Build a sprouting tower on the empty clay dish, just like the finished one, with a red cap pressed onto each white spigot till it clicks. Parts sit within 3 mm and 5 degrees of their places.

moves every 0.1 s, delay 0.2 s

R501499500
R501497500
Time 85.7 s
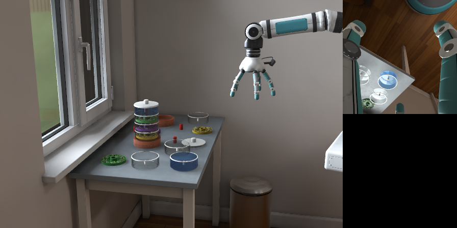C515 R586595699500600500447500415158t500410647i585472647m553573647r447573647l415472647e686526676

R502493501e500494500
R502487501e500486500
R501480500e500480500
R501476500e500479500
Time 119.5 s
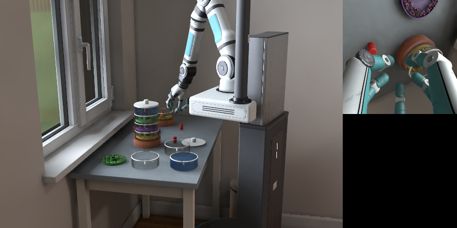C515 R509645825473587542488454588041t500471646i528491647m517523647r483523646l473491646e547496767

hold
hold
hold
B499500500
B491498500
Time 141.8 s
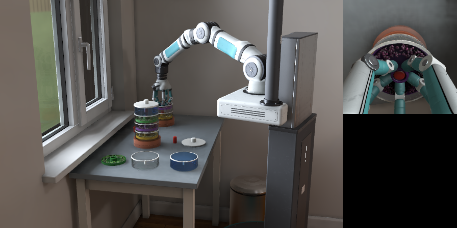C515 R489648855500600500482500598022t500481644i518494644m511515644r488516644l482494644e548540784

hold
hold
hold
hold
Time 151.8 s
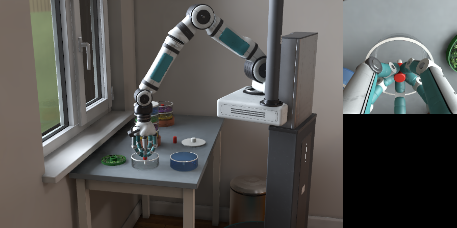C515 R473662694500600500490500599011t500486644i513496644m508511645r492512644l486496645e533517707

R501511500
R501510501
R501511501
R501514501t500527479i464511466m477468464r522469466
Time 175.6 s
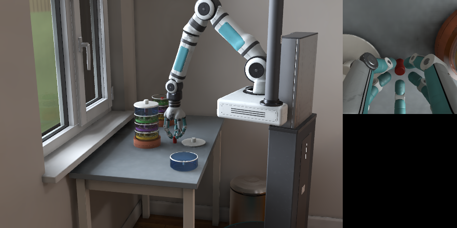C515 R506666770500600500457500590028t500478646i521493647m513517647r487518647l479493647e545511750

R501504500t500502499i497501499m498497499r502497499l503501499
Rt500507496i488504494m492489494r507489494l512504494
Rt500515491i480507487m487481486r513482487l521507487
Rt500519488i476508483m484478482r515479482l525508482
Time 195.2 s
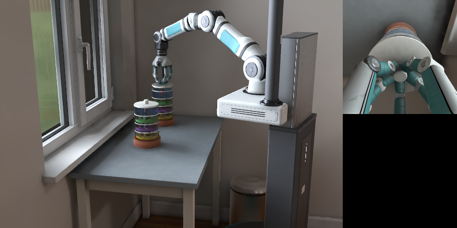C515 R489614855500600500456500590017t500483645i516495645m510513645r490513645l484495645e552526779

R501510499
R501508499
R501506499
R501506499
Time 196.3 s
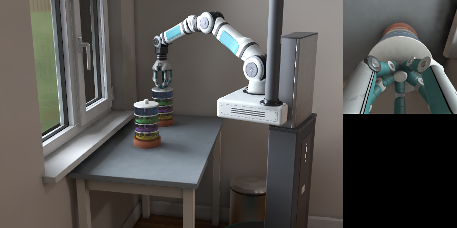C515 R489620855500600500456500590018t500483645i516495645m510514645r490514645l484495645e552528779

R501499499
R501499499t500499500m500500499r500500499
Ri500500499m500500499r500500499l500500499
Rt500497500i502499500m501502500r498502500l498499500
Rt500492500i508497500m505507500r495507500l492497500
Rt500491500i510497501m506508501r494508501l490497501
R501498499i507498501m505506501l492498501
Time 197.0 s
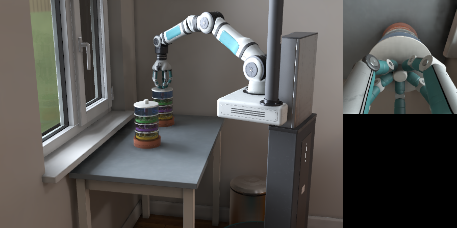C515 R489620855500600500456500590023t500480646i519494645m511516645r488516645l482494645e552528779

Rt500497501r498503501l496499501
Rm501501501
R501499499i501500501
Rl500500501
hold
R501493499
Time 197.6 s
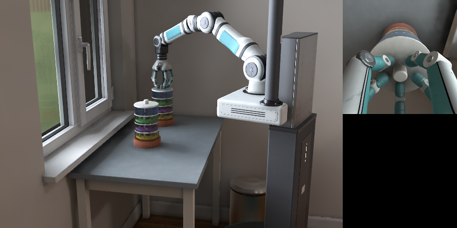C515 R489619855500600500456500590040t500472647i527491646m517523646r484523646l473491646e552527779

R501481499
R504474495501500501500
R510476489504500504500
R514481484507500507500
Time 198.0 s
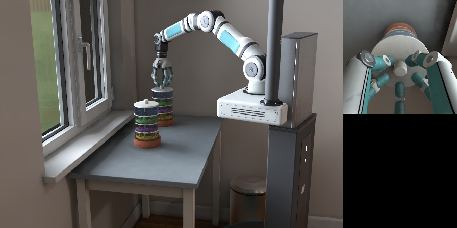C515 R489614854500600501456499590040t500472647i527491647m517523647r484523646l473491647e552526778

R517487481510500509500
R517492480513500510500
R516495481514500511500
R516496481514500512500
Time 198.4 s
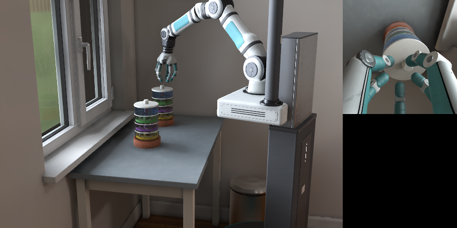C515 R495608848489599513457484589040t500472647i527491647m517523647r484523646l473491647e561510769

R516497482514500512500
R516498482514500512500
R515499482514500512500
R516499482514500511500
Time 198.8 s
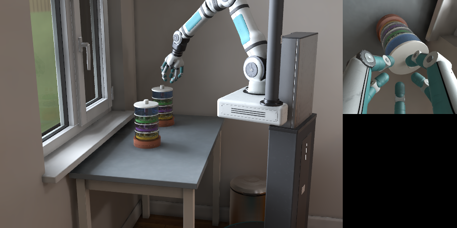C515 R501606840472590534462457582040t500472647i527491647m517523647r484523646l473491647e572497754

R518499479513499511500
R518499478511499510500
R518498481508500506500
R513499486504500503500
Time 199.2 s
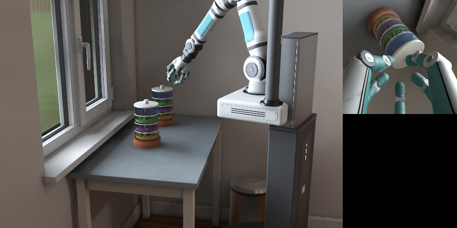C515 R507606832458576550471436571040t500472647i527491647m517523647r484523646l473491647e581490744

R506500493
hold
hold
hold
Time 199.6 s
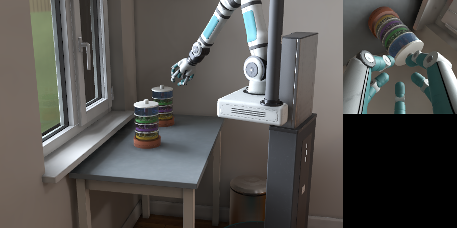C515 R511605827455571555474431567040t500472647i527491647m517523647r484523646l473491647e585488739

hold
R501499501
hold
hold
hold
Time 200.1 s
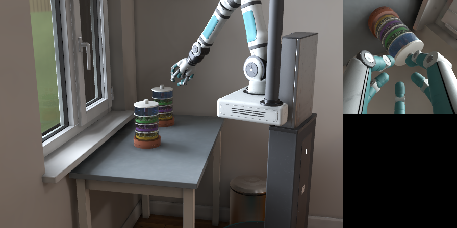C515 R511605828455571554474431568040t500472647i527491647m517523647r484523646l473491647e585488739

hold
hold
hold
hold
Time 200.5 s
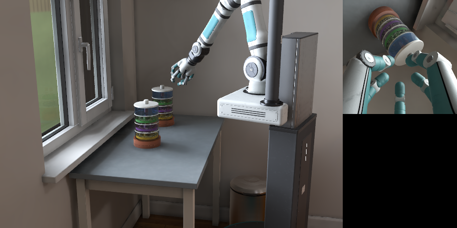C515 R511605828455571554474431568040t500472647i527491647m517523647r484523646l473491647e585488739

hold
hold
hold
hold
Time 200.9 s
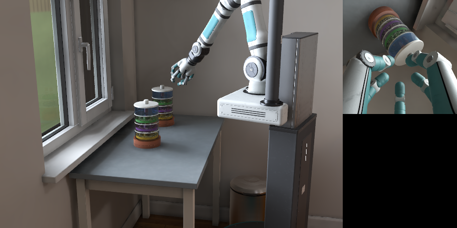C515 R511605828455571554474431568040t500472647i527491647m517523647r484523646l473491647e585488739

done
